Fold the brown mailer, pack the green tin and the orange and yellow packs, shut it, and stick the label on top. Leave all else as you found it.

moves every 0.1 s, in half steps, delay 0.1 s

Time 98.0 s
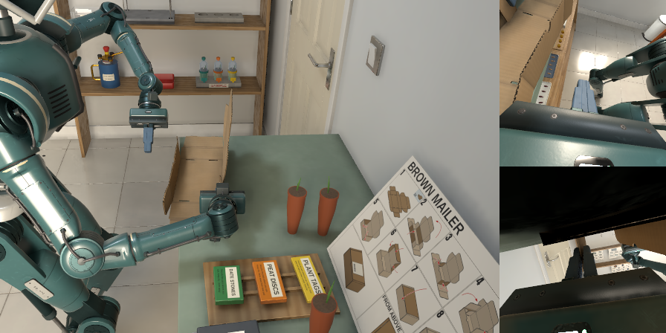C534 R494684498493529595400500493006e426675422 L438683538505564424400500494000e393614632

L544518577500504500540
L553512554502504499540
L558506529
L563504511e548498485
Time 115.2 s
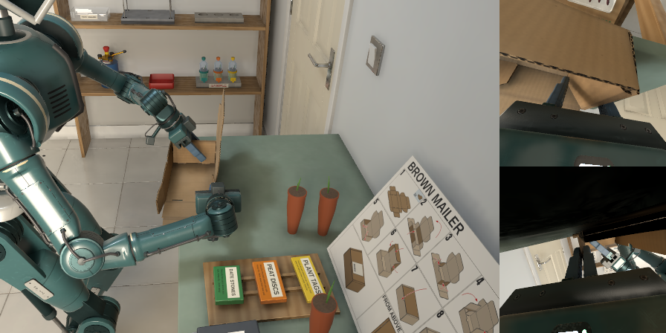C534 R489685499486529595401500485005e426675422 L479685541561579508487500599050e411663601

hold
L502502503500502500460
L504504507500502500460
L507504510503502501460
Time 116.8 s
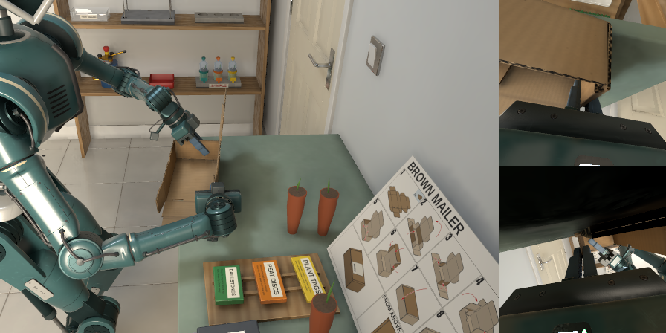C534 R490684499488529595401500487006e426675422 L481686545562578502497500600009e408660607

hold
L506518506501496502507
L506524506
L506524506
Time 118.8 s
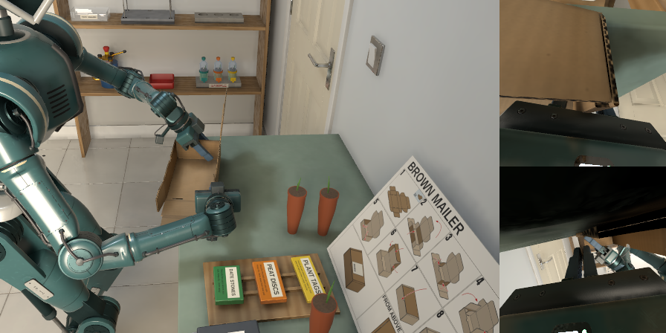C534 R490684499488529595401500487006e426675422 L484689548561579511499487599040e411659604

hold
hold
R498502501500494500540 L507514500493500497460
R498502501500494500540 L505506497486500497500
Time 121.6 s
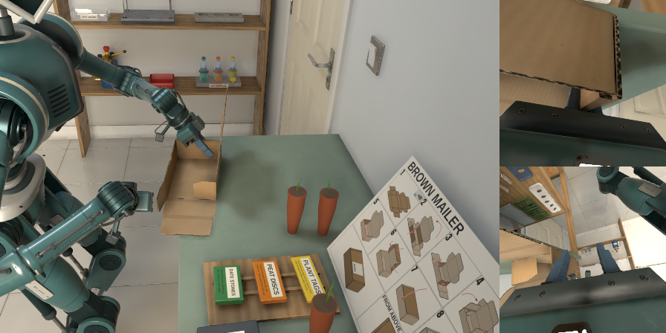C534 R442687482499564577400500499051e388665388 L485688546561579501498500600009e409659607

R555502500
R560502501
R560502515
R553502529
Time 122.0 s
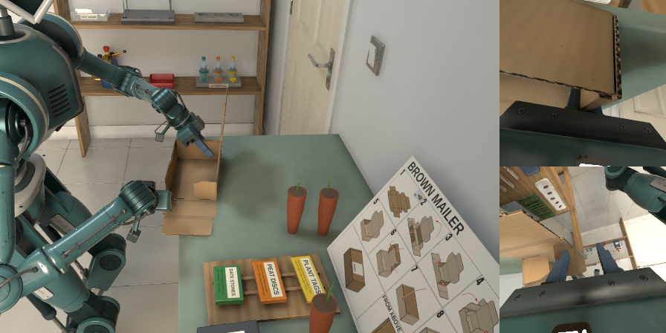C534 R453687483498564577400499498050e397669393 L485688546561579502498500600009e409659607

R539500544
R523500552
R507500558
R493500555
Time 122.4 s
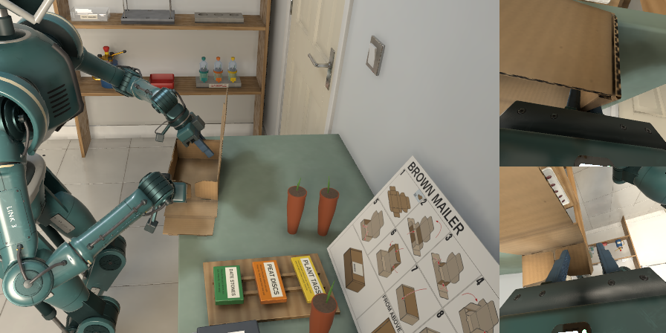C534 R460687493498564576400499498051e407673401 L485688546561579502498500600009e409659607

R491500537
hold
hold
hold
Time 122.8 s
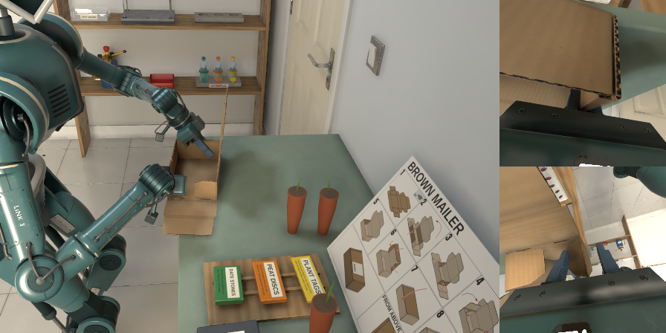C534 R459687499498564576400500498051e410676406 L485688546561579501498500600009e409659607

hold
hold
hold
R497500499
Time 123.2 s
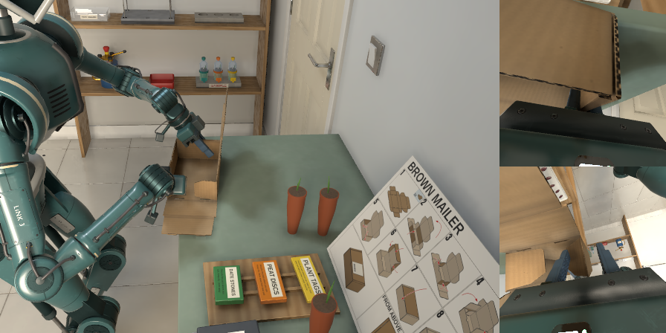C534 R459687499499564577400500498051e409676406 L485688546561579501498500600009e409659607

hold
R500500500
hold
hold
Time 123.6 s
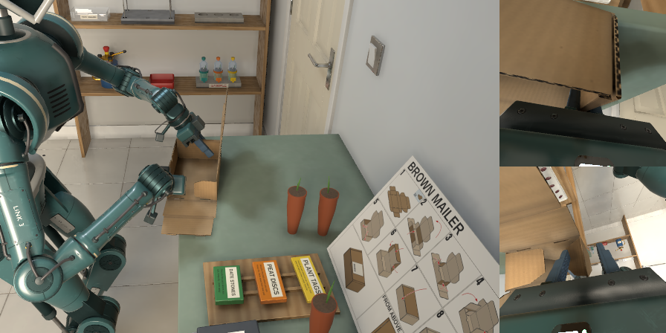C534 R458687499499564577400500498051e409676406 L485688546561579501498500600009e409659607

R501500504500500500460
R500500507500500500460
R500498507500500500460
R500498507500500500464
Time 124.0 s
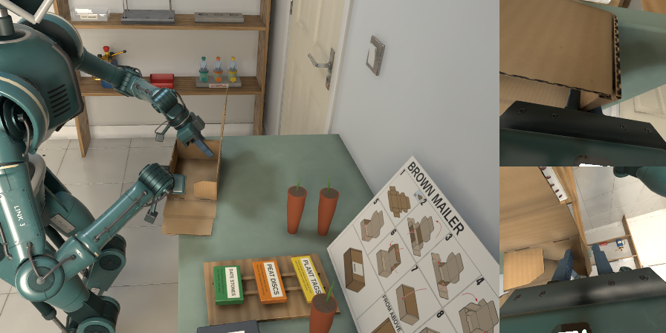C534 R458687500499564577400500498032e410676406 L485688546561579501498500600009e409659607

R500498507
R500500507
R501500504
hold
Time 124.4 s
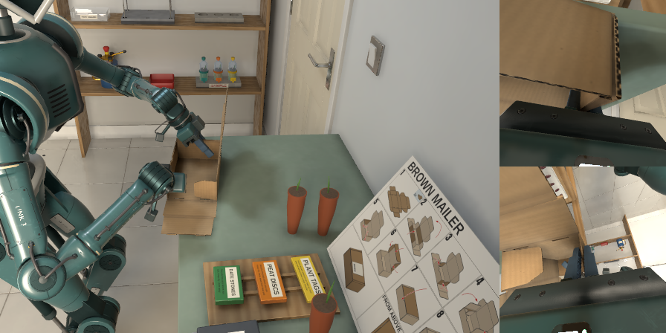C534 R459687501499565576400500499007e410676407 L485688546561579501498500600009e409659607

hold
R506500498500498500540
R514500493500498500540
R520500487500498500539
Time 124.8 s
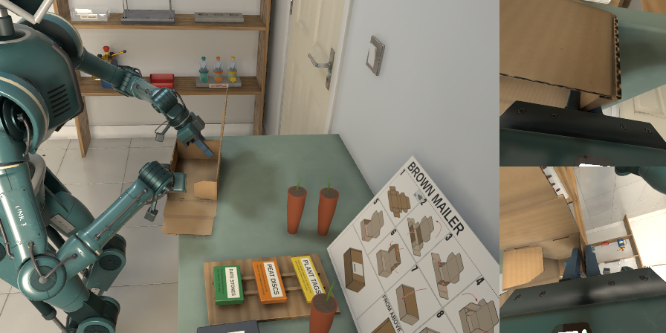C534 R459686501500565576400500500016e410676407 L485688546561579501498500600009e409659607

R520500487
R520502487
R519502485
R512500471
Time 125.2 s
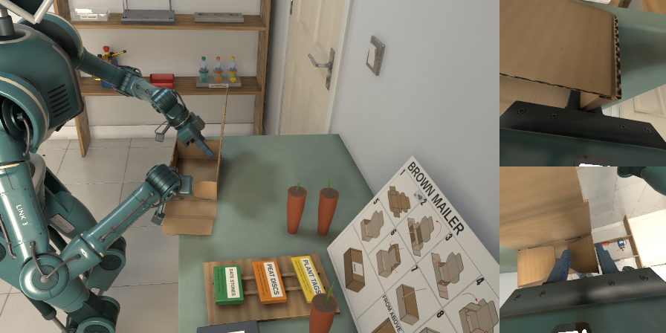C534 R464687497499565576400500499050e412675406 L485688546561579501498500600009e409659607

R505500456
R502500448
R499498448502500496500
R491486451508496473500
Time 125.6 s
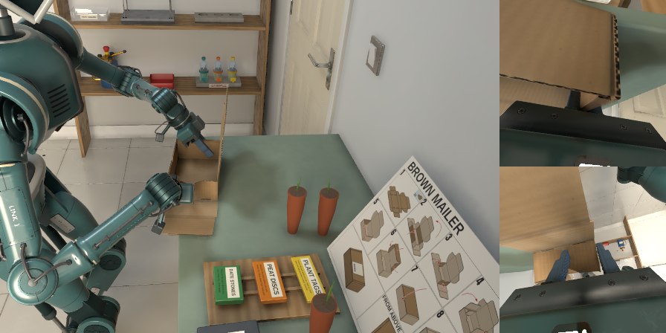C534 R465686489500564577400501499050e410672401 L485688546562579502498500600009e409659607

R481472453512492446500
R476466453513492433500e394482455
R476468456514492431500
R475478459508492432500
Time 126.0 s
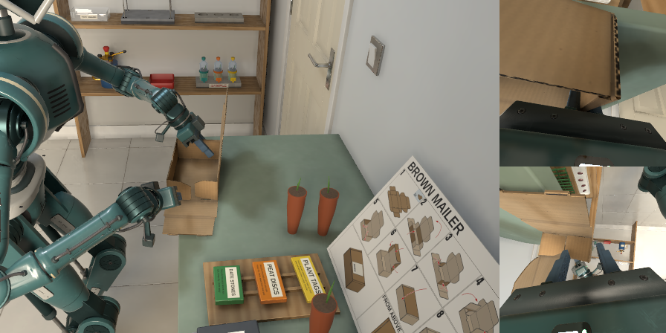C534 R461681478519553583408539497050e393668391 L485688546562579502498500600009e409659607

R476490461501492432500
R477504465491496432500
R476514468486498432500e391494531
R473518467483500432500
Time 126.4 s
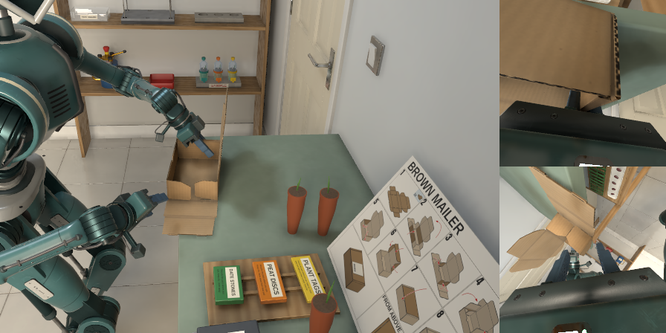C534 R456679469540540583438578492050e370665390 L485688546562579502498500600009e409659607

R473520467482500433500
R476524471483500435500
R479530476487502441500
R488544486500502457500
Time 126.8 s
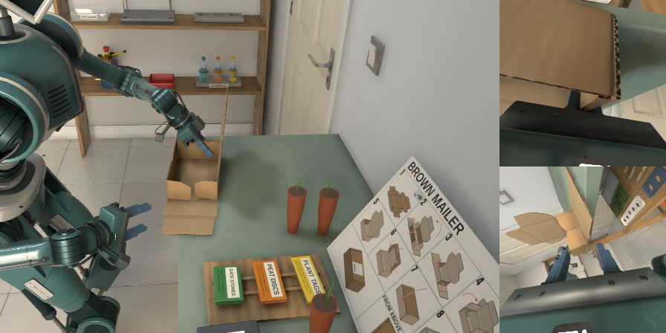C534 R450684462556525579482597482050e348664401 L485688546562579502498500600009e409659607

R499560498514502471500
R510574508528500484500
R517578515534500494500
R532558522529500500500
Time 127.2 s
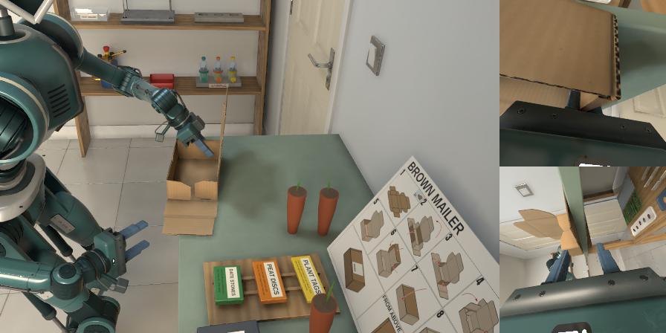C534 R450697462561503579500600496050e344672419 L485688546562579502498500600009e409659607

R544534526518500502500
R552516528510500501500
R553508525506500501500
R535502517
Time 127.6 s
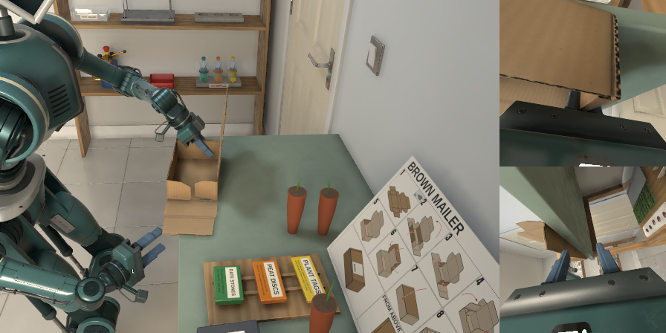C534 R460704468561492579500599510050e355681427 L485688546562579502498500600009e409659607

R513500506
hold
hold
hold
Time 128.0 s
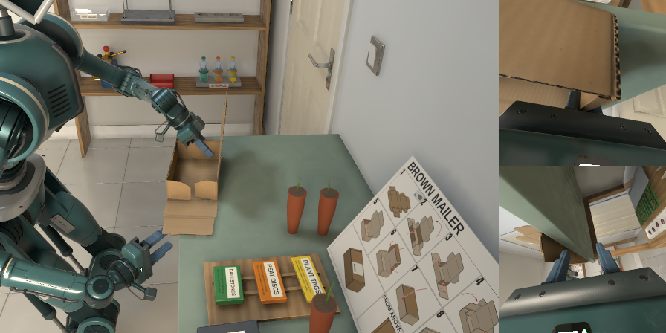C534 R463704469561492579500599511050e359683427 L485688546562579502498500600009e409659607

R504470495494500499500
R508442490486498500500
R508430490471498500500
R508430494460500500500
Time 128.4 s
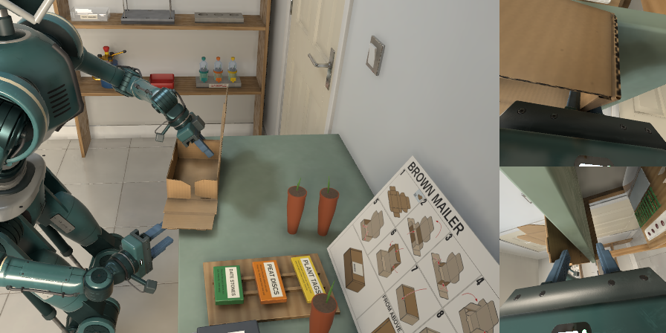C534 R464696468560498580500600503050e358681423 L485688546562579501498500600009e409659607

R512434504454500499500
R518436509456500498500
R524436515458500499500e561476426
R532438522460500498500e575502465
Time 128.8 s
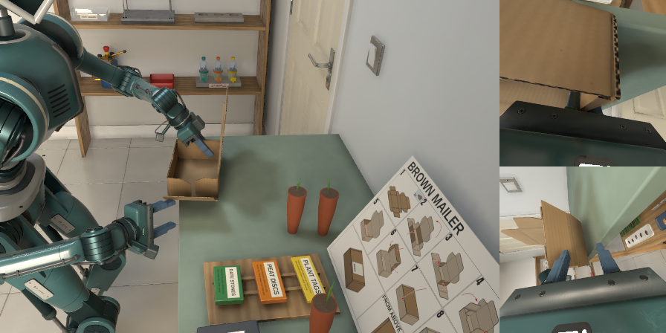C534 R466682469560525576500595469050e361673403 L485688546562579501498501600009e408659607

R538448532468502499500
R542458542477502501500
R543466551483502499500
R540474557484502501500
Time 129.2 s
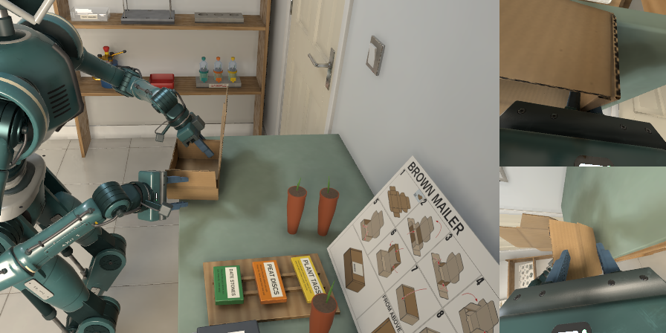C534 R474671477560540569501586449050e379677401 L485688546562579501498500600009e409659607

R536484562484500501500
R532492563478500500500
R520506556464500500500
R509516547451500499500
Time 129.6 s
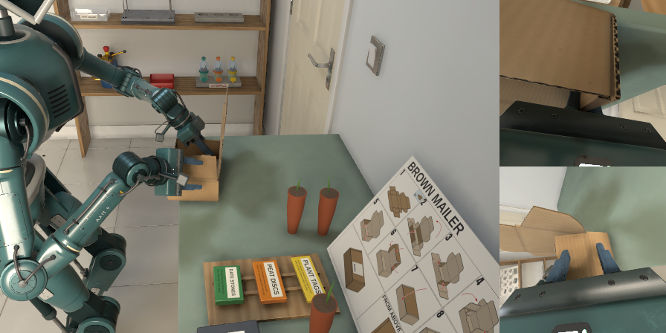C534 R481668490561550562501577436050e399682413 L485688546562579501498500600009e409659607

R502526532445500500500
R502530521443500502500
R504534514441500501500
R508536509442500500500
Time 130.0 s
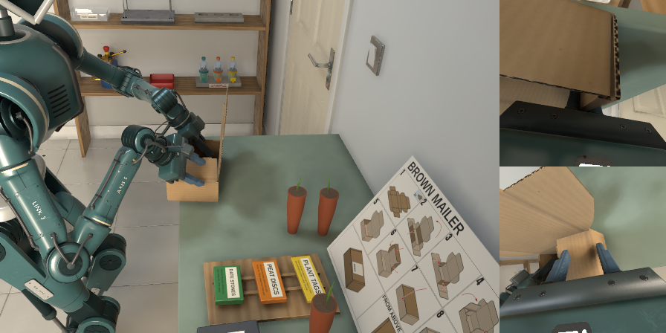C534 R482673496561570537502545411050e416681424 L485688546562579502498499600009e409659607

R511532505442500500500
R510526501445500500500
R511526498460500500500
R509530496477500501500
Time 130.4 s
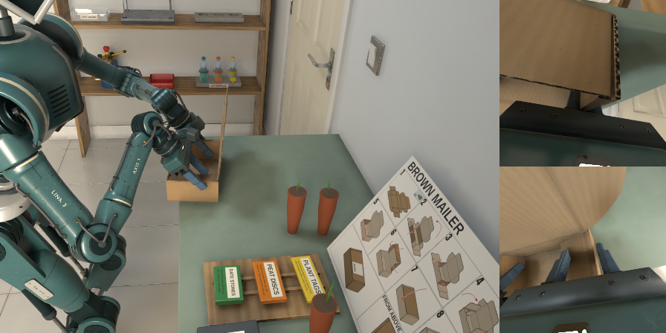C534 R483679497562578506502507400050e428677433 L485688546562579502498499600009e409659606

R508536494
R508532494
R505520497
R503510498
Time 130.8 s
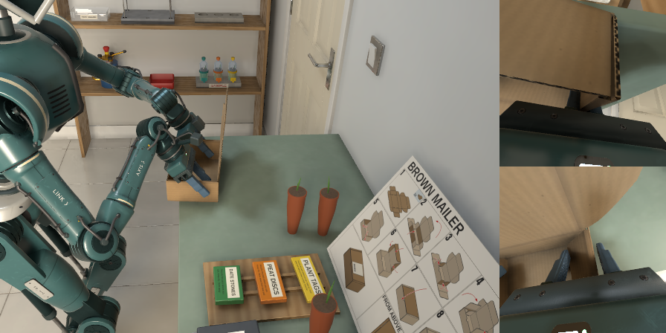C534 R485685496562579501502500400051e428677433 L485688546562579502498499600009e409659606

hold
hold
hold
R501504497500500500460
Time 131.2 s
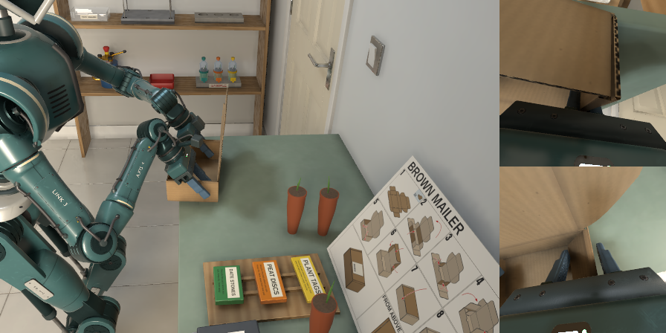C534 R485685496562579501502500400050e428677433 L485688546562579502498499600009e409659606

R500504493500500500460
R501506490498500501460
R501504490498500501461
R501504490
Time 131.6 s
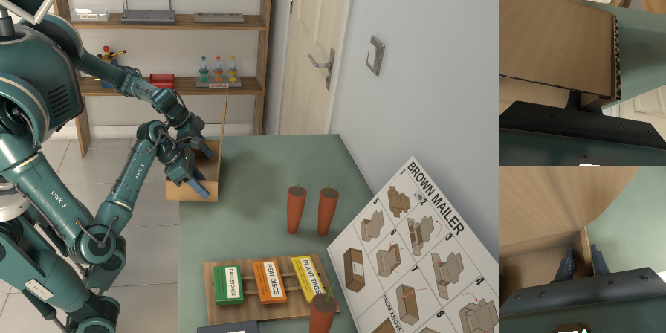C534 R485686495561579501502500400026e427677432 L485688546562579501498500600009e409659607

R502504489
R502506492
hold
hold
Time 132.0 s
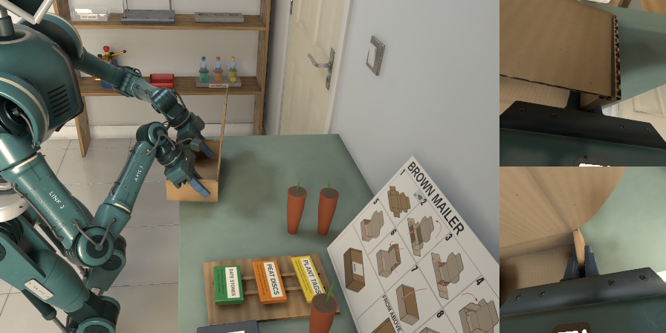C534 R485686493561579501501501400009e427677430 L485688546562579502498499600009e409659607

hold
R501512502500498500497
R501516502
R500520500
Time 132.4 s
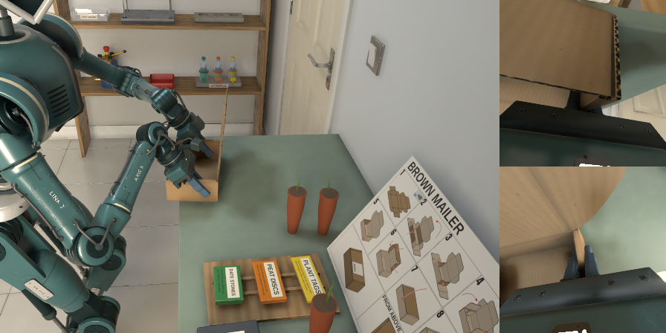C534 R485686493562579501502500400009e427677430 L485688546562579502498499600009e409659607

R500524500
R500524500500498500507
R498522501498498501500
R501514502
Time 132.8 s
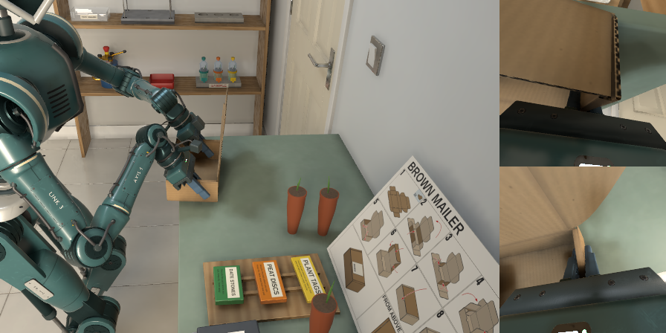C534 R485688493562578501502500400010e426678430 L485688546562579502498499600009e409659607

hold
hold
hold
R504512495488500501531
